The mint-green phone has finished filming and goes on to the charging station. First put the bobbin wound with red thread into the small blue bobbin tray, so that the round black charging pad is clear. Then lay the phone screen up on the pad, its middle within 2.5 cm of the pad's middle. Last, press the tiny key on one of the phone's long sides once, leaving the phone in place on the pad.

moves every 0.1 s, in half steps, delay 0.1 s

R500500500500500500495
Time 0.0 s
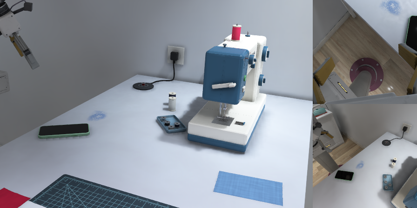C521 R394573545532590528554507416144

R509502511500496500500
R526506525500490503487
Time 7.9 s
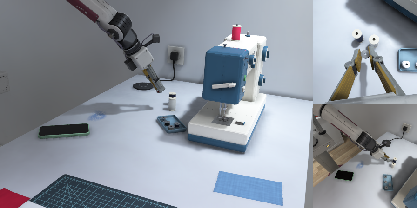C521 R505598560550582529548502412019

R533514376500512497500
R533516386500512497500
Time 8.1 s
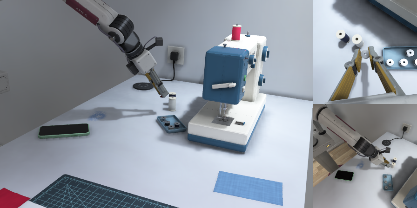C521 R508599549551582527545501411019

R527518405498510496500
R522516427497508497500
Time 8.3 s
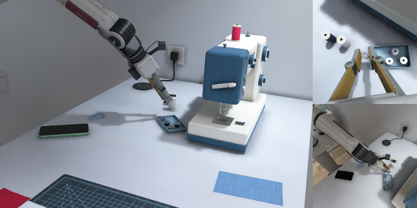C521 R511600539552581525542501409019

R513510456498506499500
R507504480
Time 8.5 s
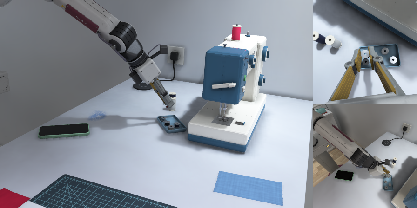C521 R512602533554581523540500408019

hold
hold
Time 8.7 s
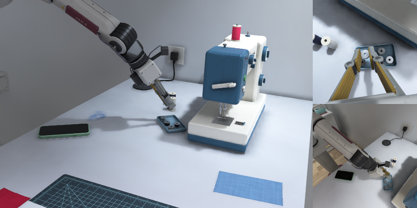C521 R513602531554581523539500408019

hold
R510518503
R522538505
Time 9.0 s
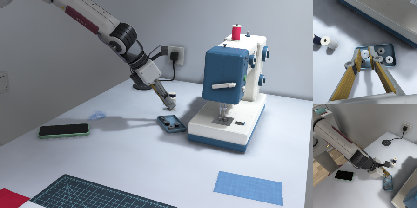C521 R513602531554581523539500408019

R523554506500498500500
R516554503
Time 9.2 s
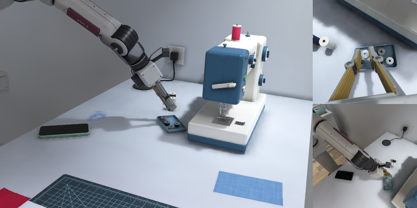C521 R514605532554581523539500408019

R507546501
R503534500
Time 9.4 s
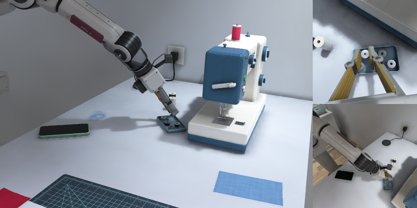C521 R516610532553581523540500408019

R503520500
R500510500500500500510
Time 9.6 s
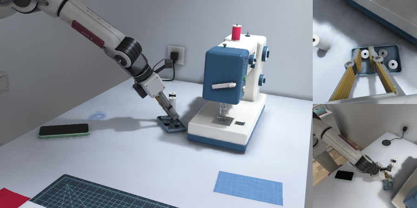C521 R516613532553581523540500408019

R500506500500500500507
hold
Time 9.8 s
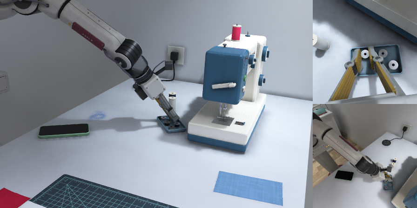C521 R517614532554581523540500408019

hold
hold
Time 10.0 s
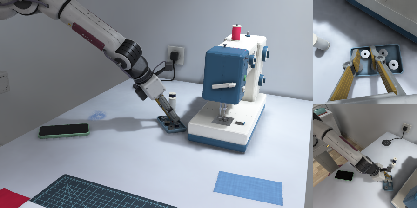C521 R517615532554581523540500408029

hold
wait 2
R500480500501500498500
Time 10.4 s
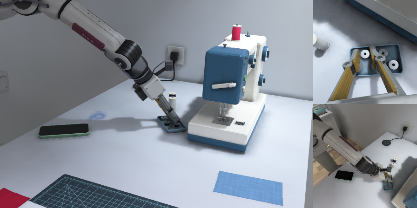C521 R517615532554581523540500408026

R497460500500500497507
R487432497
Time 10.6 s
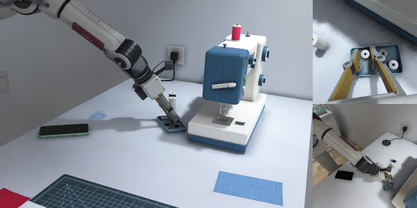C521 R516613532554581524540500408026

R470418493500500497519
R437422481502502501500
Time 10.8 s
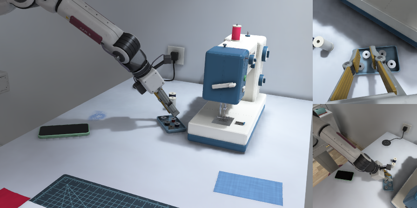C521 R515607532555580523540499408031

R405442473502502504516
R381468468503504505500
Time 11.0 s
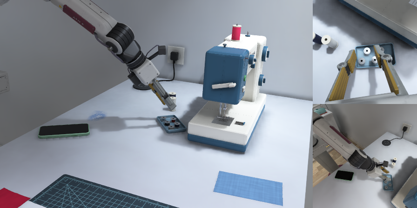C521 R510600530555580523539500408049

R371486467502504507512
R366498464502506507500
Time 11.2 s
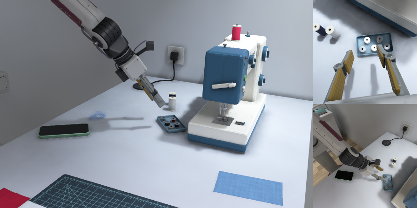C521 R499597527555580523538501408061

R365502465501506508513
R365504462498506509500
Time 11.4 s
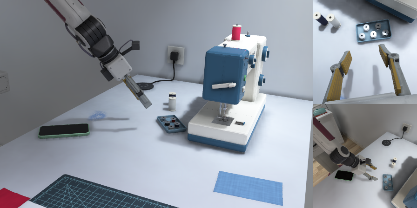C521 R488597524554581523536502407072

R365502465496506507512
R366504464494508508500
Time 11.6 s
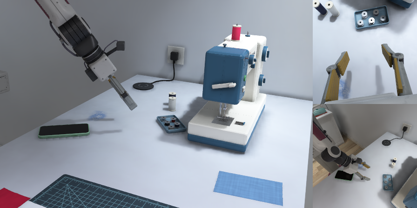C521 R476597521553582521534502406085

R366506464494510508513
R366510464492510509500
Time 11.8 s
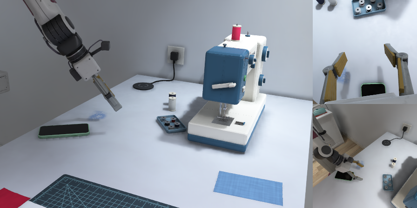C521 R464597518552583518532501405096

R366512464491510511507
R369518466493510512500
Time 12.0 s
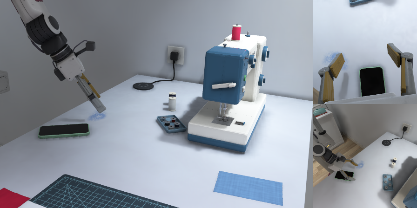C521 R453597515551585515529499404108

R378522468496510515500
R398526475498510514500
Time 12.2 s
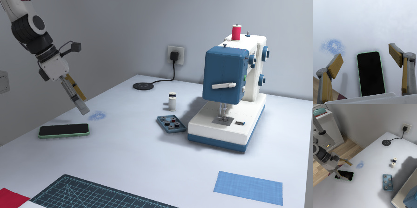C521 R441599512549587511526498403110

R423524480500510513500
R452518489501506508500
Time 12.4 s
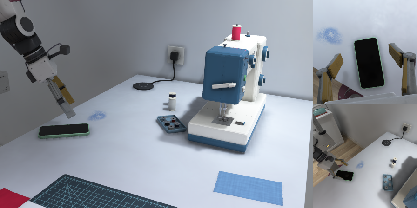C521 R433601510545589510523499403110

hold
hold
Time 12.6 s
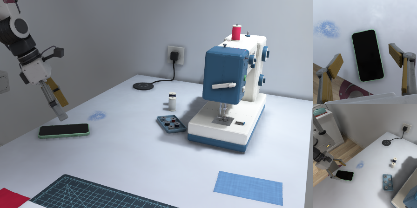C521 R429602509544589509521500402110

hold
hold
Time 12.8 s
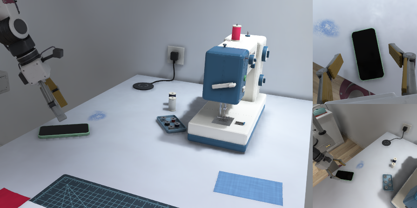C521 R428602509543590509521500402110

R503522500501500498495
R504542498503500497490
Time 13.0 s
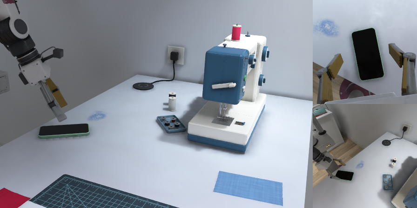C521 R428602509543590509521500402110

R504558495501498496500
R503558497501498496500
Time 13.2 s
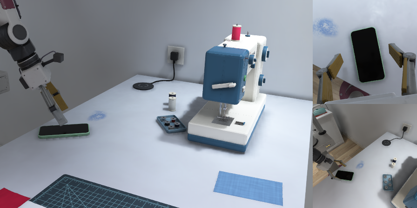C521 R429607509544589510521501402109

R501550496
R500538497500500497500
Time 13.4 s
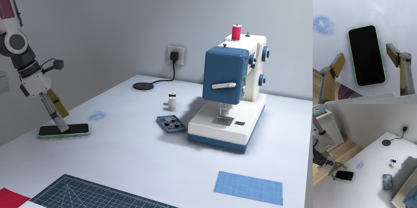C521 R429612508545589510522500402100

R500524497
R500512500
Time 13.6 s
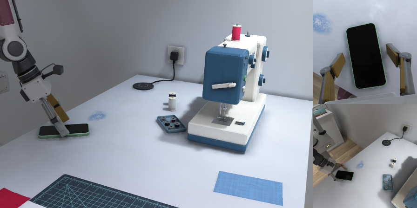C521 R429615508546588510522500402100

hold
hold
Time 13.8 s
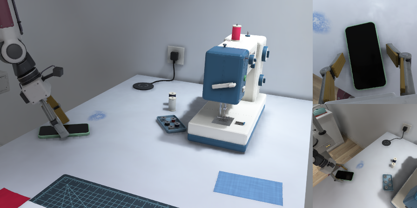C521 R429616508546588510522500402100

hold
R500500500500500500470
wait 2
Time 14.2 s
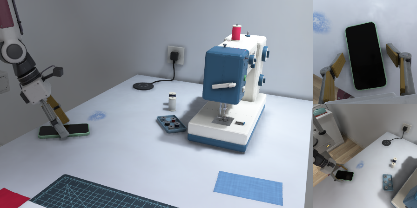C521 R429616508546588510522500402100

hold
hold
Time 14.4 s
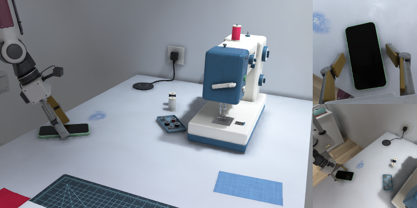C521 R429616508546588510522500402091

hold
hold
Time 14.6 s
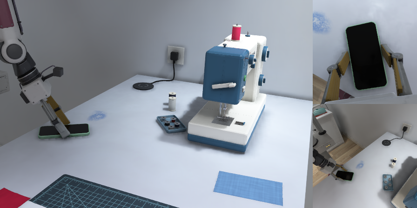C521 R429616508546588510522500402078

hold
R500482500498500499500
R500462503497500495500
R505432509496498489500
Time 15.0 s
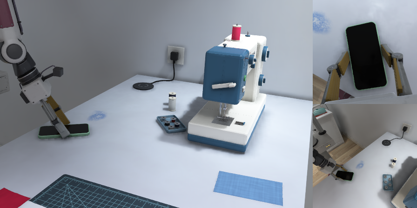C521 R429615508546588510522500402078

R510414522496496486500
R524412549499490486500
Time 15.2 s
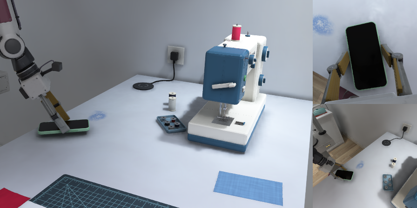C521 R429610508548587509522498402078

R537424578503484490500
R547450602509480495500
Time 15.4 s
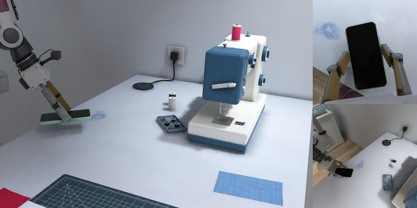C521 R431602512552585509524496403078

R551472613514478499500
R555490619516480503500
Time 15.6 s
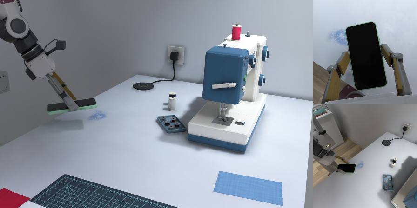C521 R435597520553584513529497404078

R553498620516480506500
R553500620514480509500
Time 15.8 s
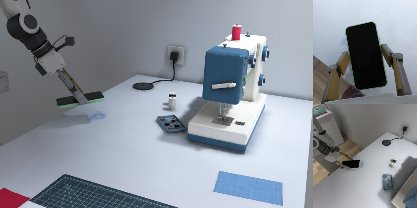C521 R438596528552583519534500406078

R552500619511480509500
R553498617508480509500
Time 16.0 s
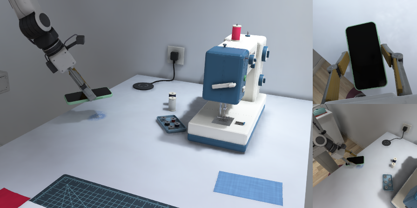C521 R443596538549583526539505408078

R553498617505482509500
R553498617504484508500
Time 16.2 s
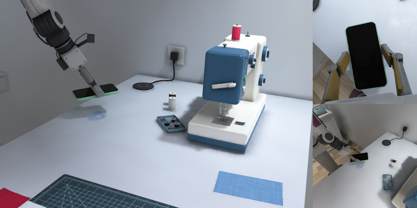C521 R449596551543584532546510412078

R555498619501486508500
R553498617498486506500
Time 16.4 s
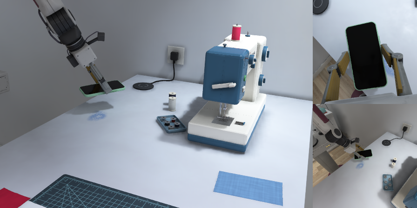C521 R454596562539585535550512414078

R553498617496488505500
R554498616493490502500
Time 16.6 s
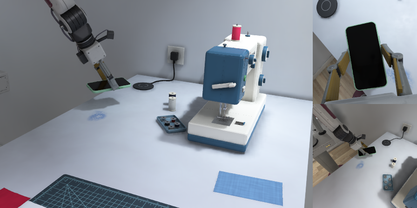C521 R459596572535586536554513417078

R556498617493492502500
R556500617490494499500
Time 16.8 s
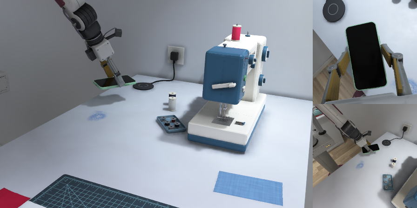C521 R463596582533588535556512418078

R554502616490496497500
R556508617490498494500
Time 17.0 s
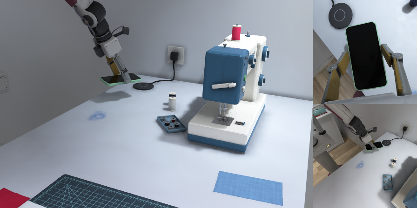C521 R468596592531589533558510419078

R556512617491498492500
R554520613494496492500
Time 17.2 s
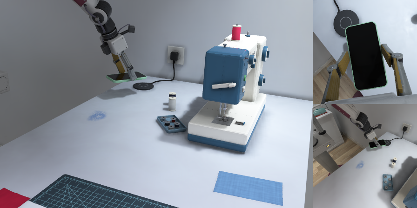C521 R473597602532590530559506420078

R549526604498496490500
R540530586501496490500
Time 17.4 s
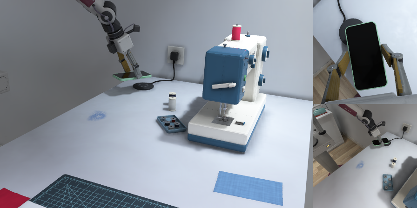C521 R478599613533590528560503420078

R531528565502496491500
R518518538
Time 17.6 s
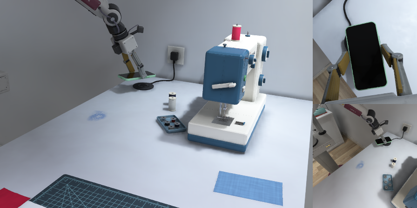C521 R482601621535589528561501421078

hold
hold
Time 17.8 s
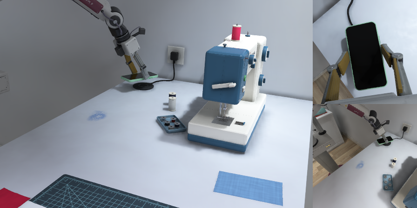C521 R484604625537588529562500422078

hold
hold
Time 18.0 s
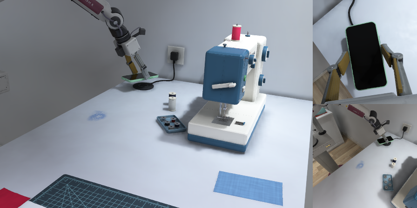C521 R485604626537588529562500422078

hold
R501498498
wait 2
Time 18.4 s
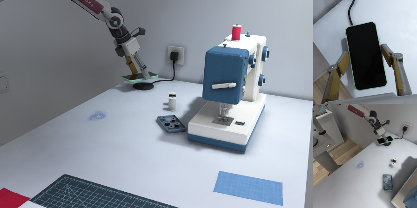C521 R485604626537588529562500422078

hold
R509514511
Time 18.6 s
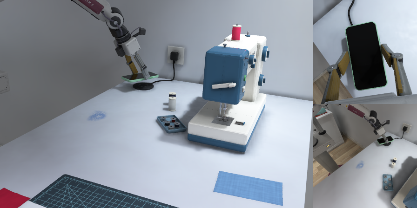C521 R485604626537588529562500422078

R518526523
R519540527
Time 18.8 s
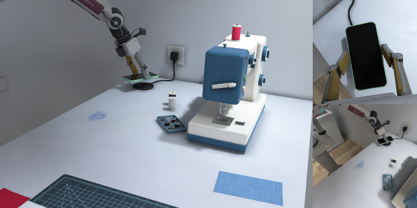C521 R486605627537588529562500422078

R516542521
R510538513
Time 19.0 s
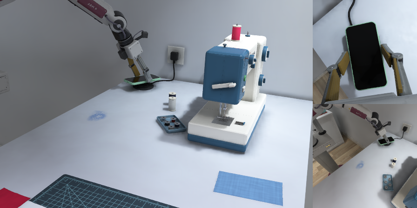C521 R487607628537588529562500422078

R505530507
R502516501
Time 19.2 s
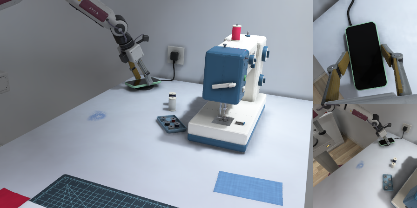C521 R488612630537588529562500422078

R500510500500500500516
R500504500
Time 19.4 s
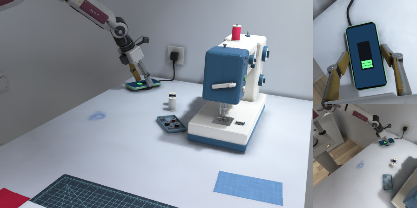C521 R488613630537588529562500422078

hold
hold
